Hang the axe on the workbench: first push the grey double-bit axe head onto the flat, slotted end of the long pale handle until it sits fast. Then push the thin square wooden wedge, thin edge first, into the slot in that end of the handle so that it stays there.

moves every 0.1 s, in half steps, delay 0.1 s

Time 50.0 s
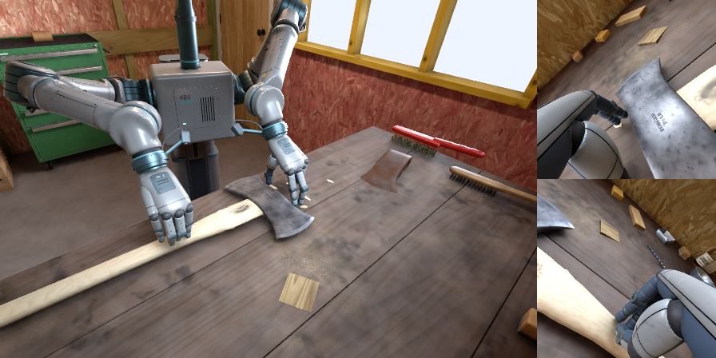C535 R462607356500600500561499421000t515540619i522557622m504554622r488562620l472554607e369556416 L516608396500600500435500576091t515506622i524400620m506399623r491469578l482468570e517522491

R498496500t500470503i499527501m500527500r500521500l500529498
R498496499t500478501i499520500m500517499l501518498
Rt500490499m500511499r500509499l502509498
R498500499t500497499i500502499l501505498
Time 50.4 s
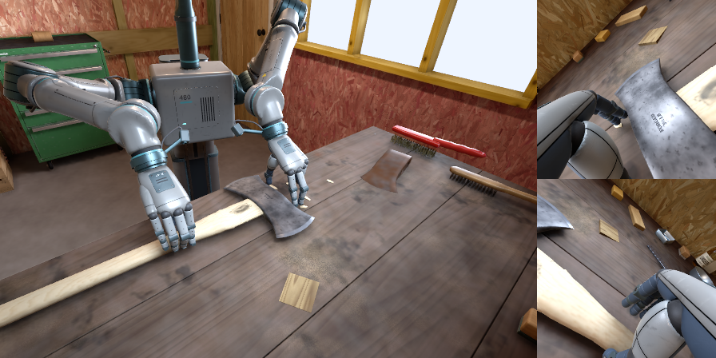C535 R462607356500600500561500421060t515509622i521586623m504583623r487585620l472583606e369556416 L516608396500600500435500576091t515506622i524400620m506399623r491469578l482468570e517522491

hold
R496502501m500501500 Li500499500
R496502501500498500500
hold
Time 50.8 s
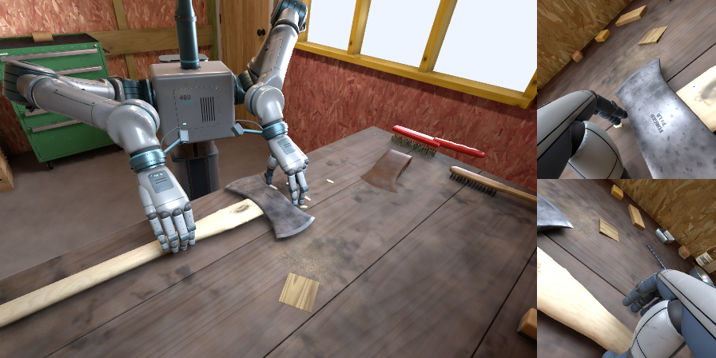C535 R461607356500600500561500421062t515509622i521585623m504586623r487586619l472587605e368556416 L516608396500600500435500576091t515506622i524400620m506399623r491469578l482468570e517522491

R498502499
R496502499
R496502499
hold
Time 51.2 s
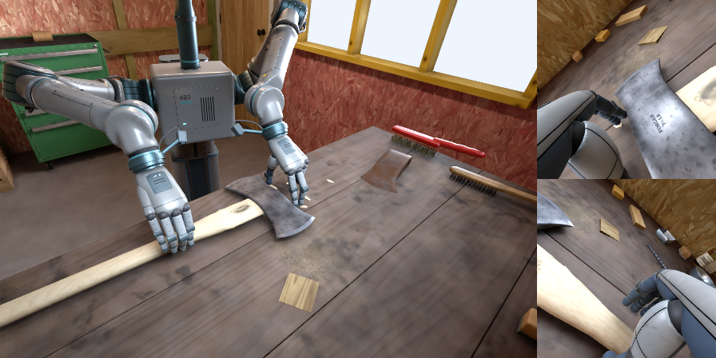C535 R460607356500600500562500422062t515509622i521585623m504586623r487586619l472587605e368556417 L516608396500600500435500576091t515506622i523400620m506399623r491469578l482468570e517522491

R498504499502500501500
R498510499
R500514500500498500500 Li501500500
R500518500
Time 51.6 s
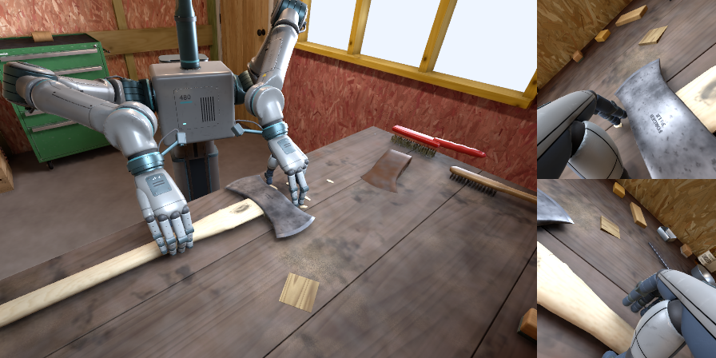C535 R460608356499600501562501422062t515509622i521585623m504586623r487586619l472587605e368556416 L516608396500600500435500576091t515506622i523400620m506399623r491469578l482468570e517522491

R498520500
R500520500
R500518500
R500514500
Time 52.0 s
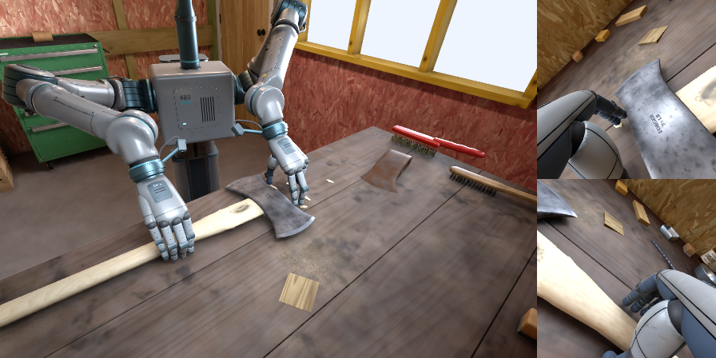C535 R460612356500600501563501422062t515509622i521585623m504586623r487586619l472587605e368557416 L516608396500600500435500576091t514506622i523400620m506399623r491469578l482468570e517522491

Lt501500500
hold
hold
Rt500504501i500491501m500495500r500495500l500496501 Lt502501501
hold
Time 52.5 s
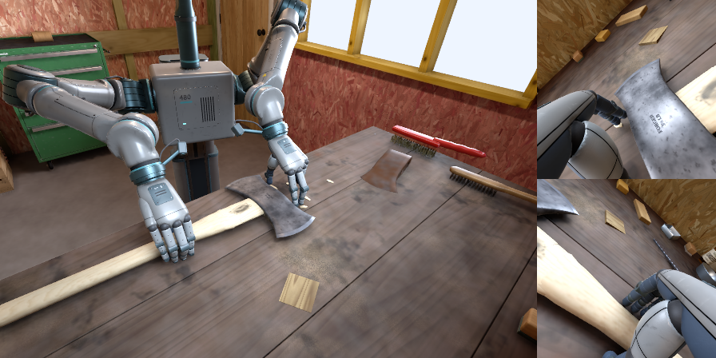C535 R460613356500600501563501422062t515509622i521585623m504586623r487586619l472587605e368558416 L516608396500600500435500576091t514506622i523400620m506399623r491469578l482468570e517522491

Rt500504500i500494500m500495500r500495500 Li502500500
R500502498t501504500i500500499m500495500r500495500
Rt501504500i500495500m500495500r500495500l500499500 Lt501496501i500502501m500503501r500500499
Rt500504500m500495500r500495500 Lt501489501i500505501m500507501r500501496l501500497
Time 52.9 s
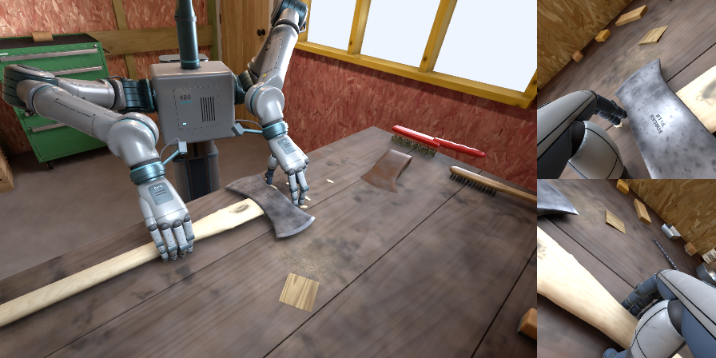C535 R460613356500600501563501422052t515512622i521578623m504579623r487579619l472583606e368558416 L516608396500600500435500576091t515506623i524400620m506399623r491469578l482468570e517522491

Rt500506500m500494500r500495500l500504499 Lt501481501i500509502m500510501l502501496
Ri500497500m500494500r500495500l500506499 Lt501483501i500508502m500508500r500501496
Rt500505500m500494500r500495500 Lt501492500i500504501m500502500r500501496l502500496
Rt500505500m500494500r500495500 Lt500504500i501499500m500497500r500501496l501500496
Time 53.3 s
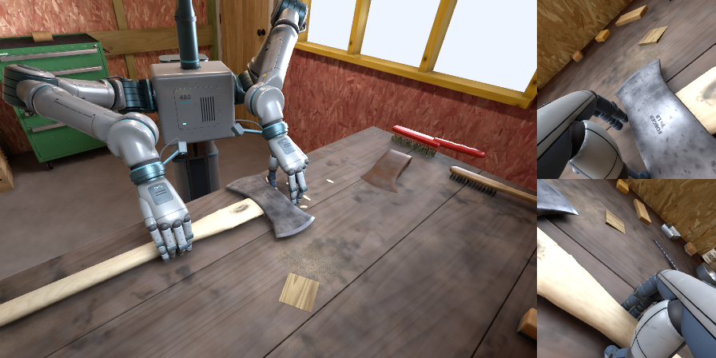C535 R460613356500600501563501422042t515515622i521573623m504572623r487573619l472587605e368558416 L516608396500600500435500576065t515488624i523407622m506409624r491470575l483469566e517522491

Rt500505500m500494500r500495500 Lt500509499i501497499m500495500r500501496l501501496
Rt500503499i500495499m500499499r500493500 Lt500511499i501496499m500495500r500501496l501500496
Rt502520495i499486498m500495498l500499500 Lt500509499i501496499m500496499r500501496l500500498
Rt503535488i499479495m501491496r500495499 Lt501507499i501496499m500497499r500500497l500499501
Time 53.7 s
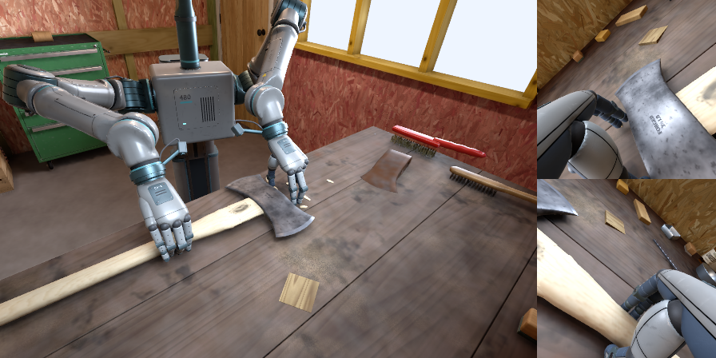C535 R460613356500600501563501422039t515516622i521571623m504569623r487567620l472588605e368558416 L516608396500600500435500576077t514497623i523405622m506404624r491471570l484469560e517522491

Rt505543482i499476493m501488495r501493498 Lt501505499m500498499r500499500l500500504
Rm500489496l500502499 Lt501504499i501497499m500498500r500499502l500499505
Rt505542482i499476493m500488496l500503499 Lr500499503l500499505
Rl500504499 Lt501503500l500499505
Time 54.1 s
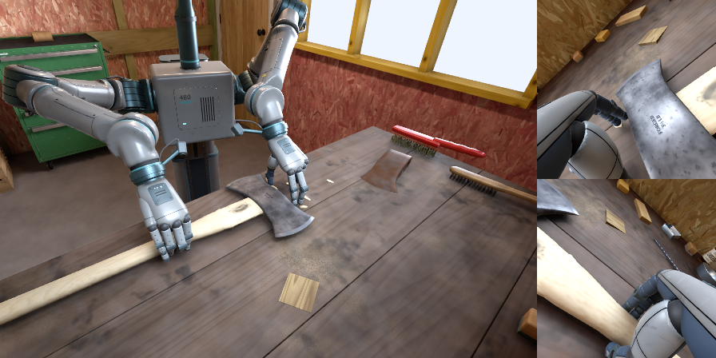C535 R460614356499600501563501422035t515518622i521569623m504567622r488566620l472588604e368558416 L516608396500600500435500576085t514502622i523402621m506401623r492470572l483469563e517522491

Ri500476493l500504499 Lr500500502
Ll500500503
Rl500499500 Lr500500501
Lt501501500i500499500l500500502
hold
Rt504542482r500493498l500503499 Ll500499502
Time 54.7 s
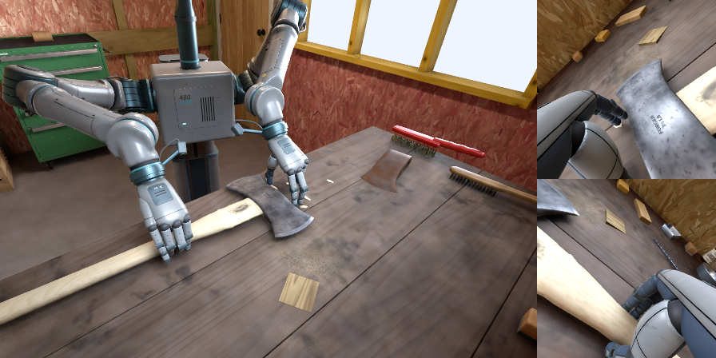C535 R460614356499600501563501422035t515518622i521569623m504567622r488566620l472591603e368558416 L516608396500600500435500576088t514504622i524401620m506400623r492470576l482469567e517522491

Lt501498500i500501500m500501500r500500499l501500500
R497500497 Lt501499500r500500497l501500499
Li501500500
R497500497 Lt501501500i500499500m500499500r500500498
hold
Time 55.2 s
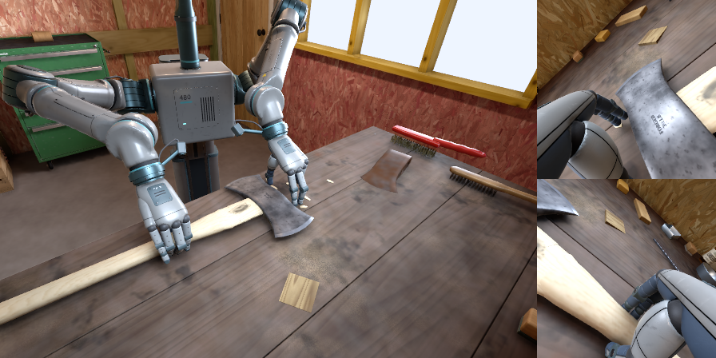C535 R460614355500600501563501422035t515518622i521569623m504567622r487566620l472594602e368558416 L516608396500600500435500576086t514503622i524402621m506401623r492469574l482469567e517522491

Lr499500500l500500501
R498500499 Lr500500501
Lt500501500l500499502
R503500503
R510500508 L498500499
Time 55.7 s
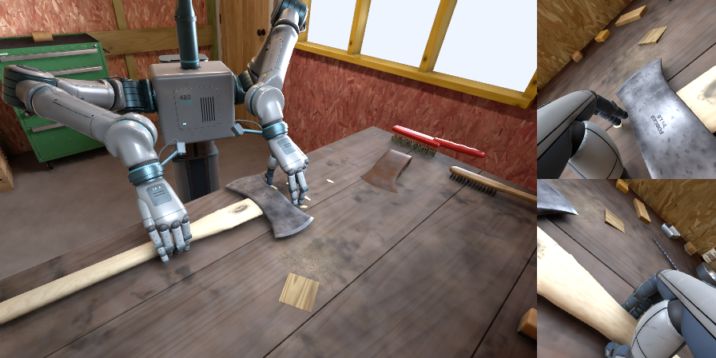C535 R460613355500600501563501422035t515518622i521569623m504567622r487566620l472594602e367558416 L516608396500600500435500576088t515504622i523401621m506400623r492469575l482468568e517522491

R517500512e507502496
R525500517 L498500499t501501500
R525500519 L498500499r500500501l501500501
R525500519 L495500497500502500500
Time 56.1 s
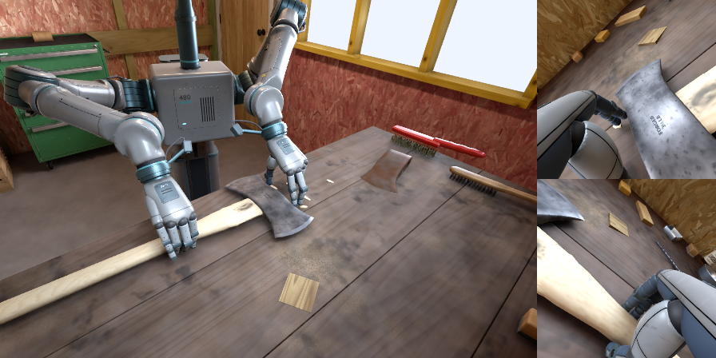C535 R463614358499600501563501422035t515518622i521569623m504567622r487566620l472594602e369558415 L515608395500600500435500576089t514504622i523401620m506400623r492469576l482468568e517522491

R525500519
R525500517 L495500497
R525500517 L493500498
R523500517 L493500498
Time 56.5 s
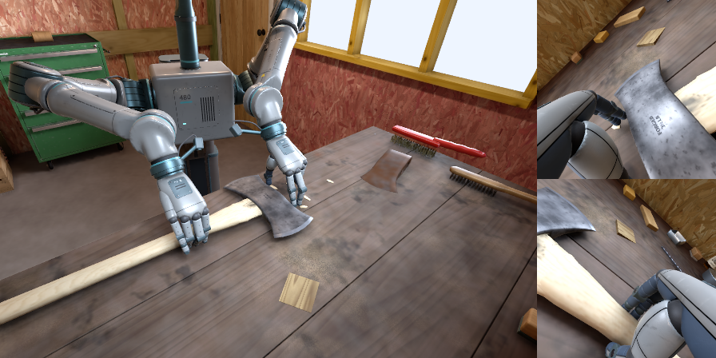C535 R468614362499600501563501422035t515518622i521569623m504567622r487566620l472594602e372556415 L515608395501600500435500576089t513504622i522401620m506400623r492469577l482468569e516522490

R523498517 L493500498499502502500
R522498515 L493500498
R517498510 L495500497500502500500
R510498508 L493500498
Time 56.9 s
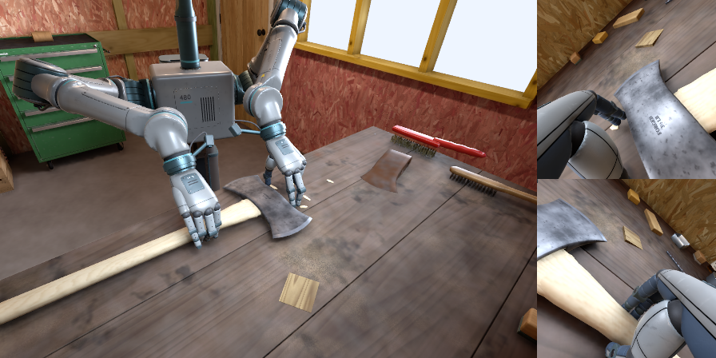C535 R473614365499600501563501422035t515518622i521569623m504567622r487566620l472594602e376554415 L514608395500600500436500577088t513504622i522401620m506400623r492469577l482468569e517522490

R505498505e503504497 L490498494
R508498506 L488498493
R510498508 L487500491
R513498509t504542483m501489497r501492497l500499500 L485500491
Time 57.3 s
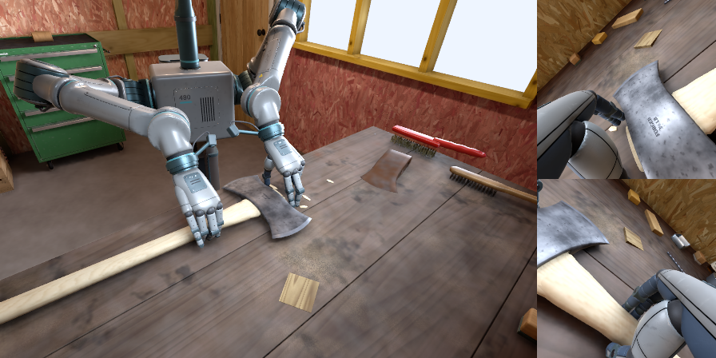C535 R474614366499600500562501422035t514518622i521569623m504567622r487566620l472594602e377554415 L513608394501600500436500576088t511504622i519401620m506400623r492469577l482468569e516523490

R513498511 L483500490
R515498513 L481500488
R518498514t506542483i500475493m501488496r501494498l500503499 L481500488
R520498516l500504498 L479500489
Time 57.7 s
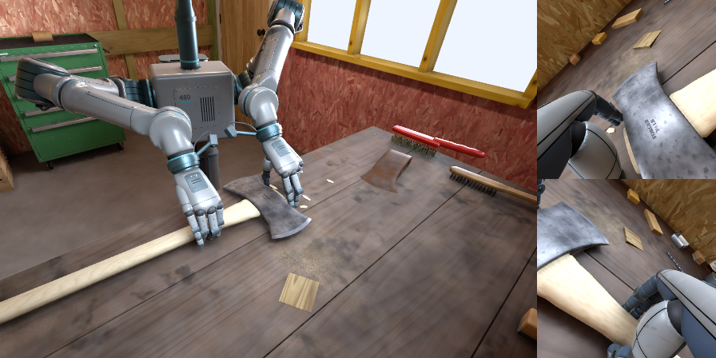C535 R474614366499600500562501421035t512518622i520569623m504567623r487567619l472593602e377554415 L512608393501600501435500576088t507504622i516401620m505400623r492469577l482468569e514523488

R520498516 L479500489
R516498515t508542482l500499500 L484500492
R511498510 L493500498
R505498505r501494499l501500500 L501500506
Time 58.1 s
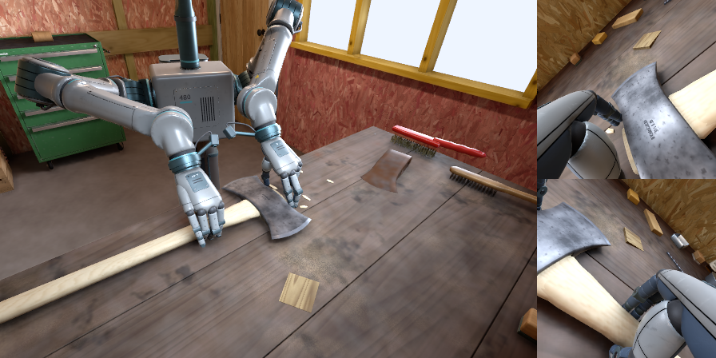C535 R474614366499600500561501421035t510518622i521569623m504567623r487567619l472596601e378553415 L512608393501600500435500576088t505503622i515400620m504399623r492469577l482468569e514522488

R500498502l500503499 L509500510r500500499e520502514
R496498499 L514500513
R493498496m500488495r500494498l500499500 L516500515
R488498495500500500500 L515498511t501502500i501500500r499500501l500499502
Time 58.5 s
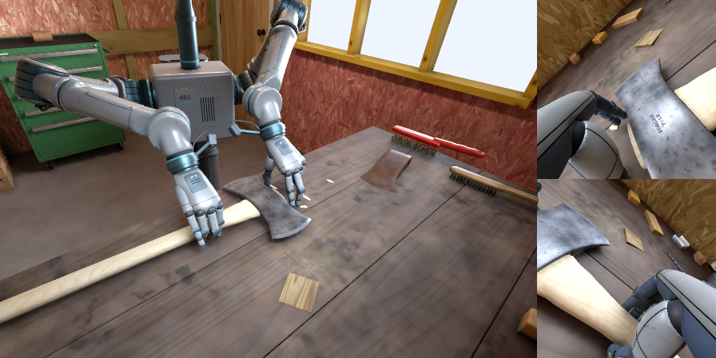C535 R474614366500600501563501422035t513518622i522570623m505567623r488567620l472598601e377554415 L515608395500600500436500577089t514504622i523400620m506399623r492469577l482468569e517523490

R485498491r500494498l501500500 L508498506m500499500
R483498488i498474492l500503499
hold
Rt503542482l500499500
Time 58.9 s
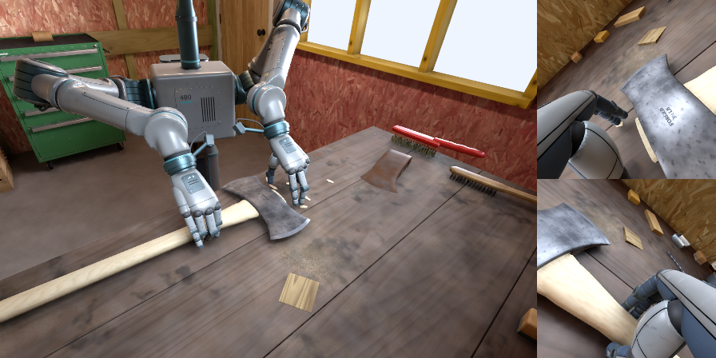C535 R473614365500600501563501422035t514518622i522570623m504567623r487566619l472598600e375554415 L516608396500600500436500577091t515506622i523400620m506399623r491469578l482468570e518522492

hold
Rl500500501
R495498495l500503499 L500496500
R497498497 L500484500
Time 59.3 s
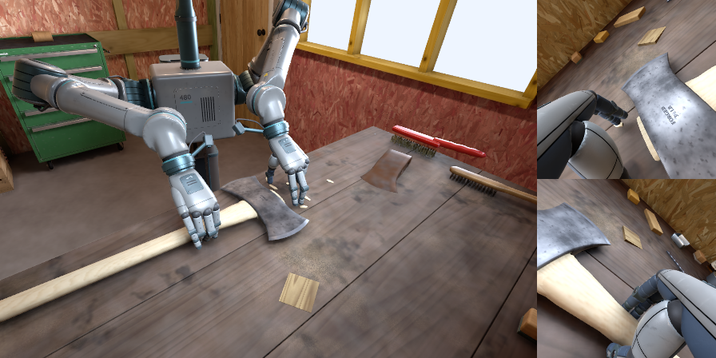C535 R472614365500600501563501422035t514518622i521569623m504567623r487566619l472598601e375554415 L516608396500600500436500577091t515506622i523400620m506399623r491469578l482468570e518522492

R500498498t503542483l500499500 L499470496
L501456485499496502500
Rt503542483l500499500 L503450470495492505500
Rl500502499 L507454443490488509500e500510475
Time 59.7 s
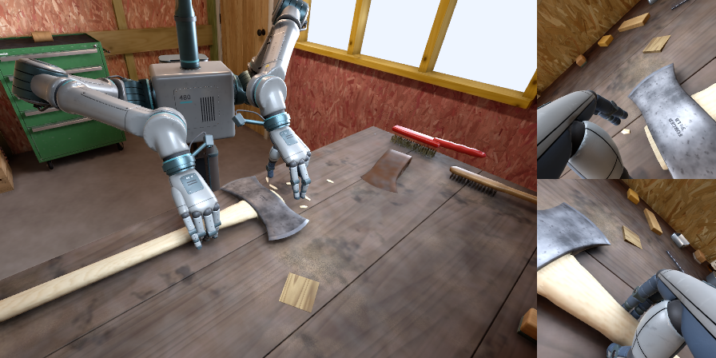C535 R472614365500600501562501422035t513518622i521569623m504567623r487566619l472597600e376554415 L516600394499600499435500576091t515506622i523400620m506399623r491469578l482468570e518522493

L511468417486482512500e498520451
L512486405485478514500e490528434
Rt502542483m501489496 L511498401483476516500e483532430
L510506399481474517500e482540428
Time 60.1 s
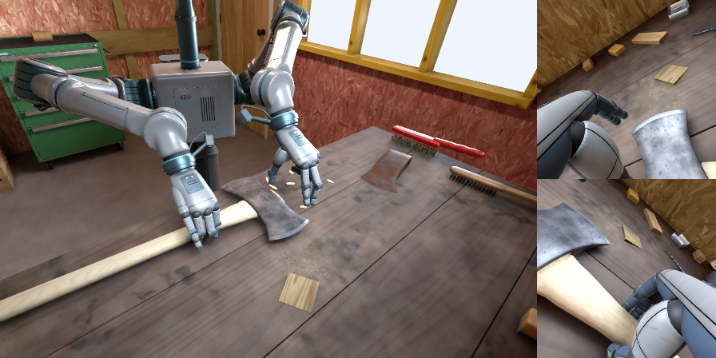C535 R472614365499600501562501422035t513518622i521569623m504567623r487566619l472600599e376554415 L518594376490599488425500566091t515506622i523400620m506399623r491469578l482468570e517526484

L512508398481474515500e482548428
L512510398480474517500
L513514400481476515500
L513524400482478513500
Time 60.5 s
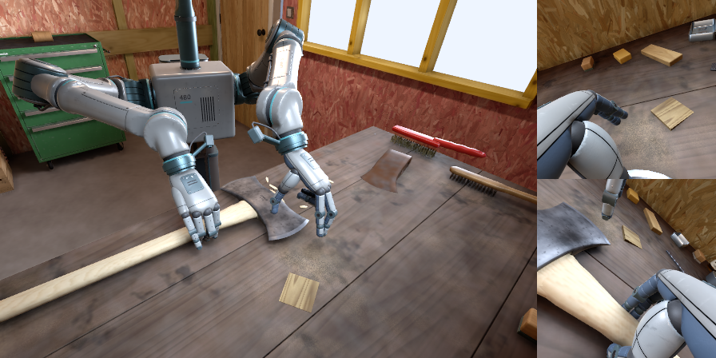C535 R472614365499600501562501422035t513518622i521569623m505567623r487566619l472600599e376554415 L520595354481594472414498551091t515506622i523400620m506399623r491469578l482468570e513536468

L510530407484480512500
Rt501542483r501494498 L507526428488484509500
L505518452491490504500
L503508477
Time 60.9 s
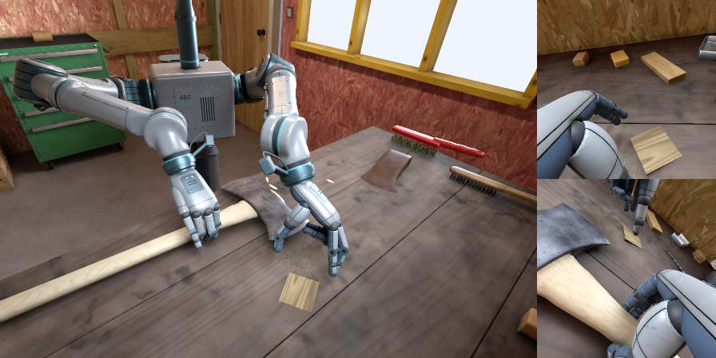C535 R472614365499600501562501422035t513518622i521569623m505567623r487566619l472600599e376554415 L522600336478590461409495541091t515506622i523400620m506399623r491469578l482468570e507555453

hold
L500500500500500500500
hold
hold
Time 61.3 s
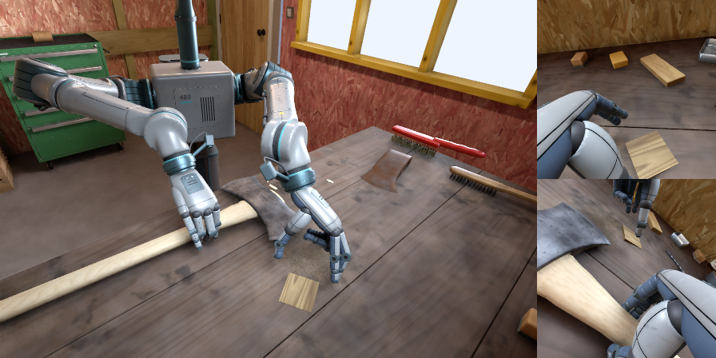C535 R472614365499600501562501422035t512518622i521569623m505567623r488566619l472600599e376554415 L522600334478589460408495540091t515506622i523400620m506399623r491469578l482468570e506560451

Rt500542482r501495499
Li499499500m499509500
Lt500502500i496498499m498527497
Lt501503500i494497499m499551482
Lt501503500i494497499m501553466
